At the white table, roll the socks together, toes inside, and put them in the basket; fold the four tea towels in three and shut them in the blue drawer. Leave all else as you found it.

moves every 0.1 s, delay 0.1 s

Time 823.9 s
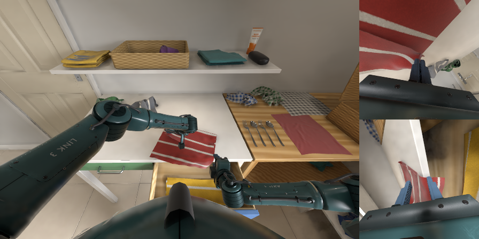C543 R539638328502555583499583445038e608581271 L483635367450572548416447491002e455555307 E500543

Le505507498
hold
hold
hold
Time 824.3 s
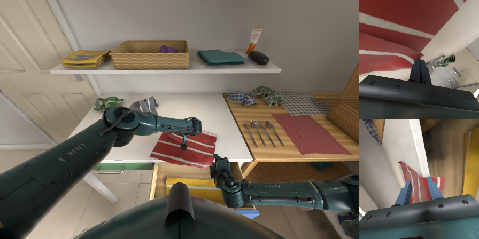C543 R539638328502555583499583445038e608581271 L483634367445567549420442489002e459558305 E500543

hold
L501501499
L501503499500500501500
L501506498e500510496
L501508497
L501510497
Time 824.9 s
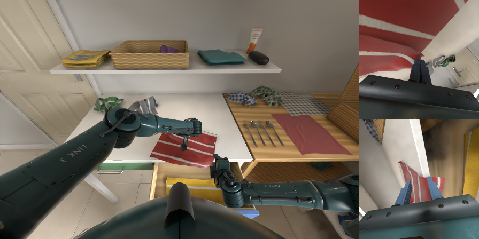C543 R540638328502555583499583445038e608581271 L484635367444567549420441489002e459560305 E500543

L502509497
L502507498
L501505499
hold
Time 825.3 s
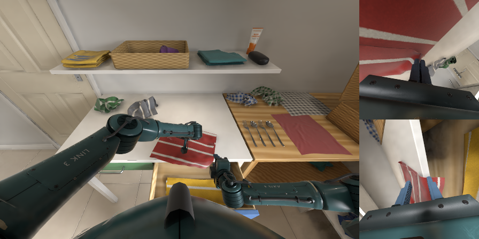C543 R539639328502555583499583445038e608581271 L484639366444567549420441489002e460563303 E500543

hold
hold
L499499500500500500510
L499499500500500500514
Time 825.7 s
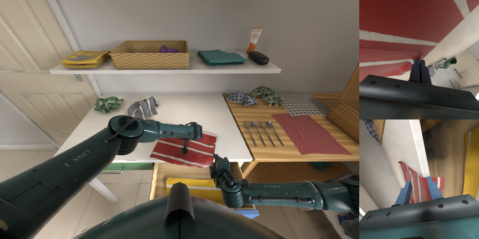C543 R539639328502555583499583445038e608581271 L484640365444567549420441489002e461564303 E500543

L499499500
L498499499
L495499500
L492499501
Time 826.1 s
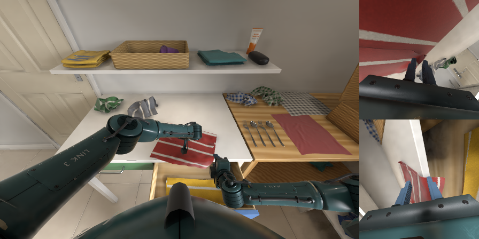C543 R539639328502555583499583445038e608581271 L484639365444567549420441489016e460563304 E500543

L491500502
L491500502500499500503
L491500502
L492500502
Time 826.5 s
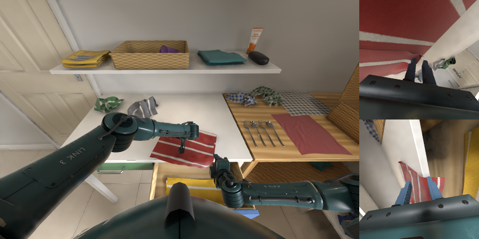C543 R539638328502555583499583445038e608581271 L480639366444567549420441489016e457562305 E500543

L494500501
L496500501
hold
hold
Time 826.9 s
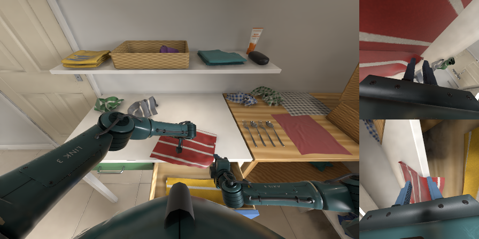C543 R540638328502555583499583445038e608581271 L478639366444567549420441488019e454562305 E500543

hold
R500498500499500500500 L498500500
R500494500497500500492 L494499501
R500489500495500500500 L488498503500501499500
R500486501494500501494 L485498503501500498497
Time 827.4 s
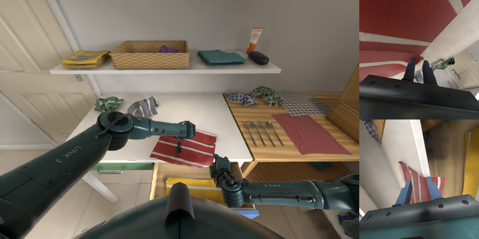C543 R540637328502557582499582443032e608580271 L477639367444567549420441489019e453562305 E500543

R500490503494501501500 L488497499502497494500
R500495507494502501497 L493496495504494489500
R500498508494502502500 L496495494505492485500
R500499509495502502496 L497495493505491484500
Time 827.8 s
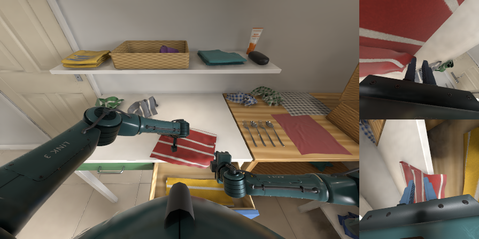C543 R539633329502564577497577436023e609577273 L472638366448570549416449484016e445559307 E500543

R500499508495502502500 L498494493505491484500
R499499508495502502497 L498495493505491484497
R499499509495502502500 L497495493505491485500
R499499509495501502496e498494508 L497495493505491485500
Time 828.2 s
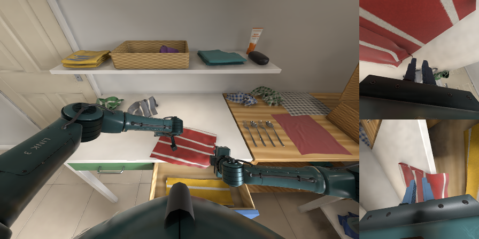C543 R539633332502569572493572431016e609575275 L471635363459577549409471469013e433556308 E500543

R499499508495501502500e499493508 L498495493505491484500
R499499508495502502500 L498496494504491484497e477497496
R499499508495502502500 L498497493504491485500
R500500509495502502497 L498498492503490486500
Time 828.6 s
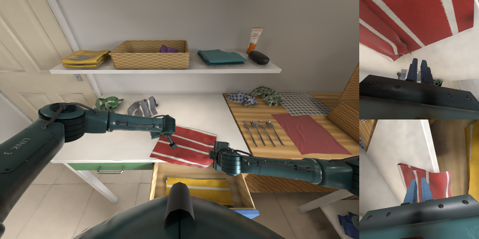C543 R539632336502575566489566426012e608573278 L470633361471582549410495456010e423555306 E500543

R500501509494503502500 L499501490501489486500
R499503509494503502500 L501503489499488486500
R499503509493503502500 L501504488498488487500
R499503509493503502500 L502504488498487487503
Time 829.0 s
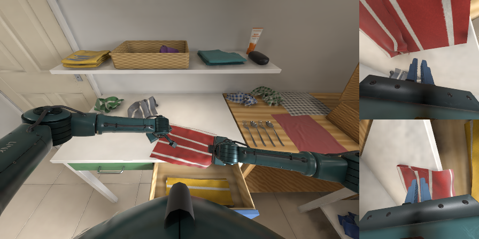C543 R539633340502580560485560421009e606572281 L470633357480586547420513442010e416557304 E500543

R499503509493503501500 L501505488498487486503
R499503509494503501503 L502505488498487486496
R499503509494503502503 L501504489498487487500
R500503508493503502489 L502504489498487487495
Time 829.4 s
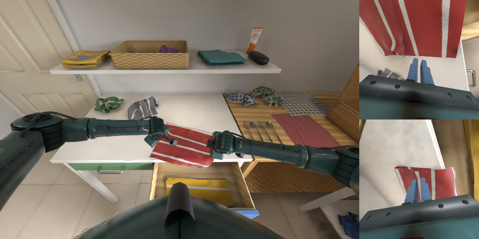C543 R538634344503586552480551416012e604571284 L470635352489590542436526428004e410560301 E500543

R500503509493504501500 L501505488498488487500
R499502509494504501500 L501504488499488487500
R499503509494503502500 L501504489499487487500
R499504508494503502500 L502505489498488487500
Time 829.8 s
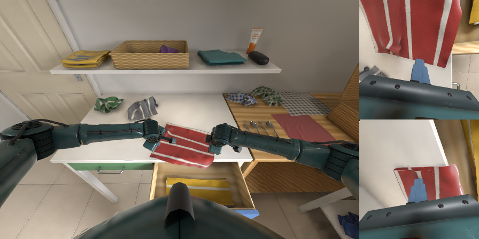C543 R538635347503590543474542413000e600571287 L471636347499592538456534417000e405563297 E500543

R500509505496502501500 L501510493499492491500
R500513502 L500514497499496496500
R500513500499500500500 L500513499
R500509500 L501509500
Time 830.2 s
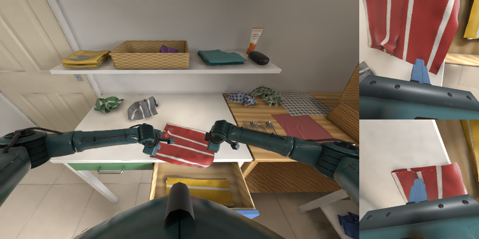C543 R538639350503593537471537412000e598572288 L471640344507593537472537412000e402567293 E500543

hold
hold
hold
hold
R500501501 L500501500
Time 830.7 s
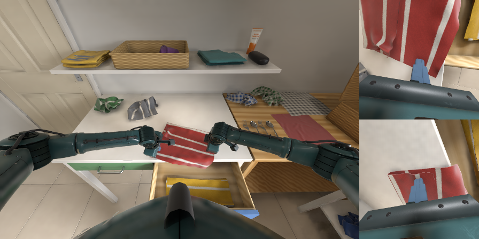C543 R538641350503593537471536411000e597573288 L471642344507593537472537411000e402568293 E500543

R500502501
L500502501
R500501500 L500502501
R500502501
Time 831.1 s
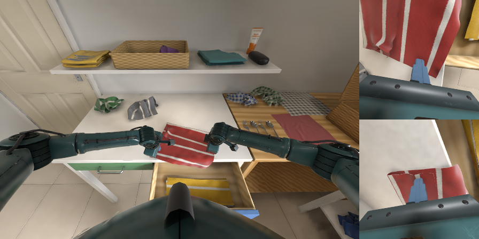C543 R538642350503593537471536411000e597573288 L471643344506593537472537411000e402568293 E500543

L500501500
hold
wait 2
R501500501 L501500499
R502501502500499500500 L503501499500499500500
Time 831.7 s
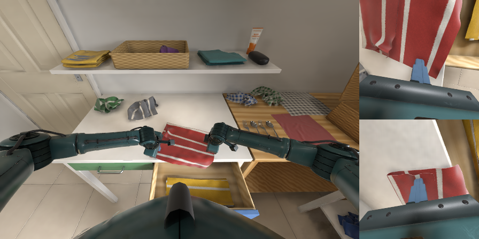C543 R538642350503593537471536411000e597573288 L471643344507593537472537411000e403569293 E500543

R504501504500497500500 L505501498500497500500
R506501506500495500500 L508501497500496500500
R507501508500494500500 L510501495500495500500
R508502509500494500500 L511501495500494500500
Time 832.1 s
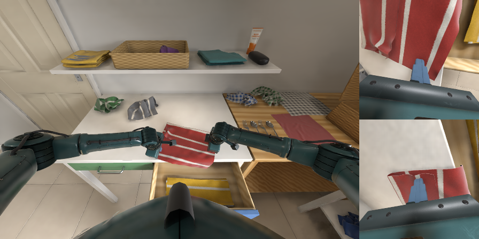C543 R539643352501593537475536410000e597573288 L473644343505593537475537411000e404570294 E500543

R509502509500494499500 L512501495500493499500
R509502508500494499500 L512501495500493499500
R508501508500494500500 L512502494500494500500
R509500508500494500500 L511502494500494500500
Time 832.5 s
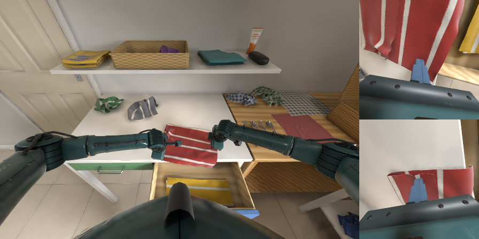C543 R542643355499593537483536408000e599571288 L478644341503593537484537409000e409572295 E500543

R509500508500493499500 L512502494500494500500
R509500508501493499500 L512503494500493500500
R508499508500494500500 L512503494500494500500
R508499508500494500500 L511504494500494500500
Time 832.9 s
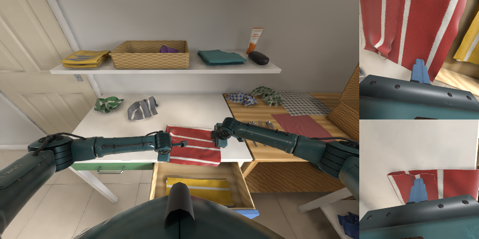C543 R546643359496593537492537407000e600570288 L483644339499593538493538408000e414575296 E500543

R506500507500495500500 L509504495500495500500
R503501505500496500500 L506504496499496500500
R502501503
L501504499
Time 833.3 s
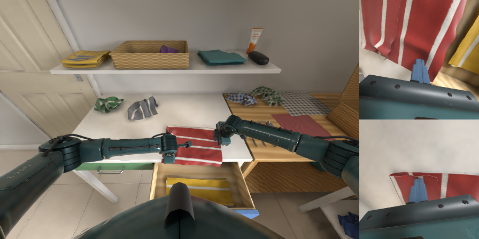C543 R548643361493593537499537407000e601569288 L487644337496592538500538408000e418576296 E500543

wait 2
L500504499
hold
R500501500
R500502501 L500503499
R500502502 L500503498
R501502504500499499500 L501503497499499499500
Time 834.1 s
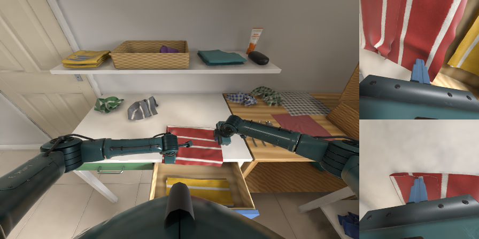C543 R549643362493593537500537407000e601569288 L487644337496592538500538407000e418577296 E500543

R501502506500498499500 L501503497
R501502507500498499500 L501503497
R501502506500498499500 L501503497499499500500
R502502506500498499500 L501503496
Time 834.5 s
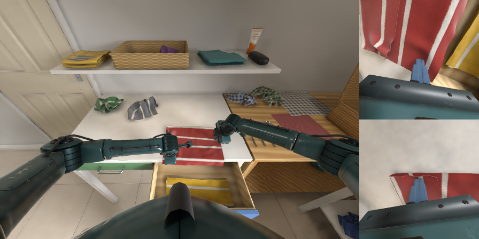C543 R549643364493593537502537407000e599569289 L488644336497593538502538407000e418577296 E500543

R502502505500498499500 L501503497499499500500
R501502504 L500503498
L500503498
L500503499500500500500
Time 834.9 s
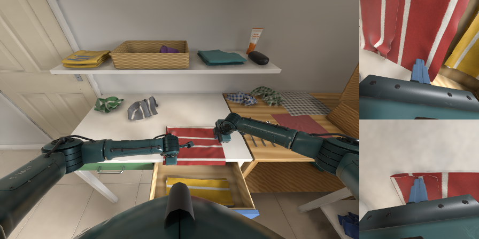C543 R549643366494593537505537407000e598569290 L488644335496593537503537407000e419577296 E500543

hold
hold
R500499499501500500500 L499500499
R500494498502500501510 L499496498501501500510
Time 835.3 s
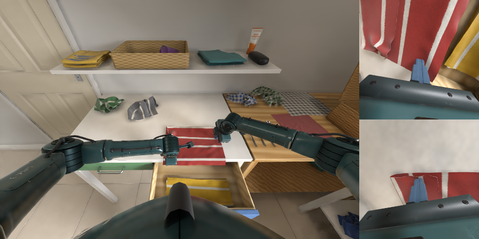C543 R549643366494593537505537407000e598569290 L488644335496593538504538408000e418578296 E500543

R501486495504501501508 L499489498503501500508
R501480492506501501512 L499483498505501500509
R501482487507501500500 L498485496507501500500
R501488482507501499508 L497490494508501500506
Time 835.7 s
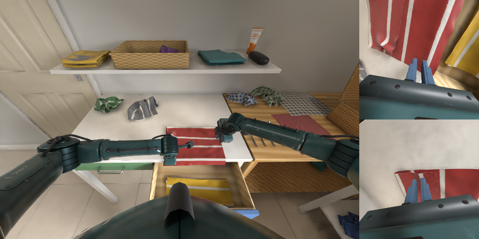C543 R550637363493590543503543410012e603567287 L488639334497590542503543410012e417576296 E500543

R501494477508501499500 L497495492508501500500
R501496475509501499505 L497496491508501500505
R501498474509501500500 L497497490509501500500
R501497474509501500506 L497497490509500500505
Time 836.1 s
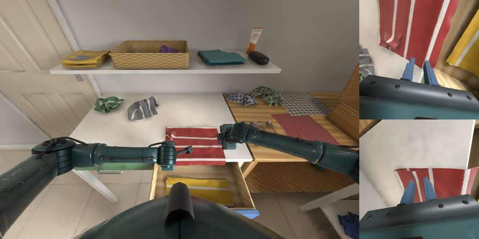C543 R550634353495584554502554416023e610567280 L487636330498585553501553415023e414577294 E500543

R501497474509501499500 L496498490509500500500
R501497475509502499505 L497497491509501500506
R501498475509502499500 L497497491509501500500
R501498474509501499505 L497497490508501500505
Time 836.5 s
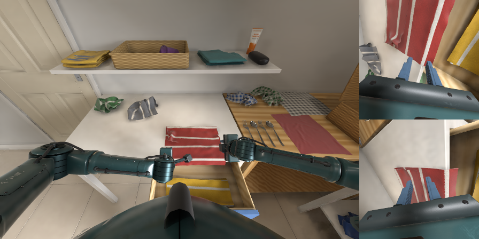C543 R551632342497576564501564424034e615569272 L485635326499577564501564423034e412579292 E500543

R501497474508501499500e508501485 L496498490508500500500
R501498474508501499504 L497498491509500500504
R501502476509501500500 L497501490509500500500
R501508476509500500503 L498505489509500500503e501507496
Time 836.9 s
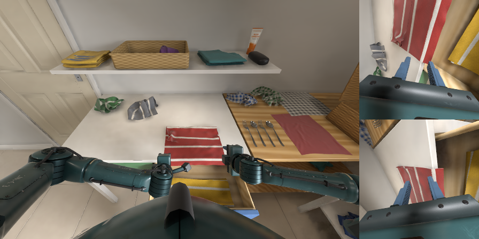C543 R551632331499568573501573432043e618570265 L484634322499568573501573432043e410581290 E500543

R501510477509500500500 L498507489509500500500
R501511478509500500503 L498509489509500500503
R501513478509500500500 L498510489509500500500
R501513479509500500500 L498511490509500500500
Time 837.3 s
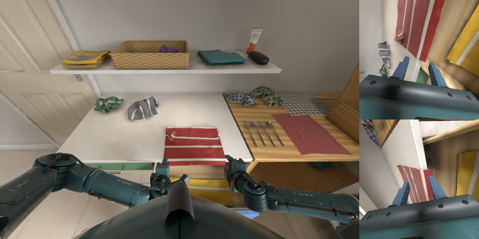C543 R552636322499558582500582442049e619574258 L483637317499558581501581442049e411585287 E500543

R500516484507500500500 L498514493507500500500
R500519491505500500500 L499517497504500500500
R500520501 L499518504502500500500
R500518510 L499517511
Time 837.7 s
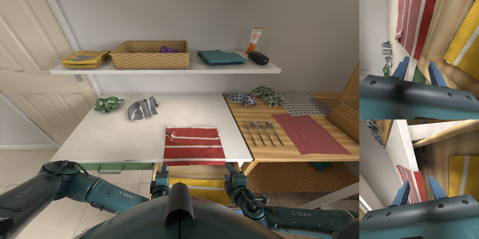C543 R552643316499550587500587450049e618579254 L482643315499551586501586449049e413589284 E500543

R500511519e494503511 L500511519
R500504525 L500505524
R500501527 L500502526e502491510
R500501524 L499501525
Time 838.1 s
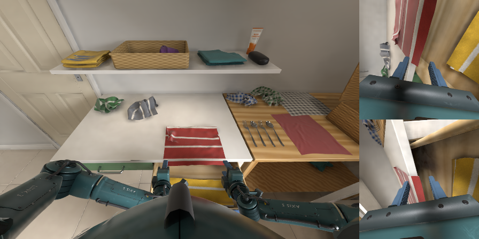C543 R552647325499550587500587450049e615581257 L482648323499551586501586449049e414589285 E500543

R500501518 L500501519
R500500512 L500501512
hold
R500500502
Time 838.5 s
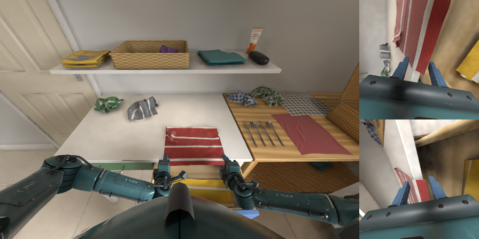C543 R552647331499550587500587450049e613582260 L482648330499551586501586449049e415587287 E500543

hold
hold
R499498499 L500498500
R499496498500500499497 L500496500501500501497
R500495498 L500495500
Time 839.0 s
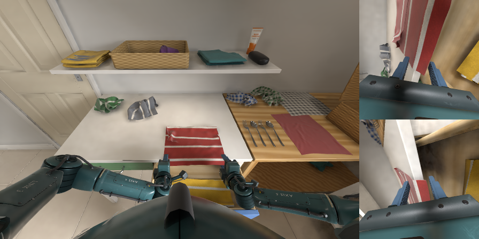C543 R551647331499550587500587450049e613582260 L482648330499551586501586449049e415587287 E500543

R500495498500500500495 L500495499501501500495
R500495498 L500495498
R500495498500500500494 L500495497500500500493
R500495498 L500496497
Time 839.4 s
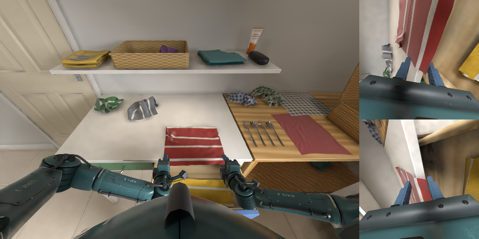C543 R551645331499550587501587450041e614581260 L482646330500550587500587450041e414586288 E500543

R500495497500500500491 L500496497500500500491
R500496497 L500496498
R500497497500500500487 L500496498500500500487
R500498498 L500498498
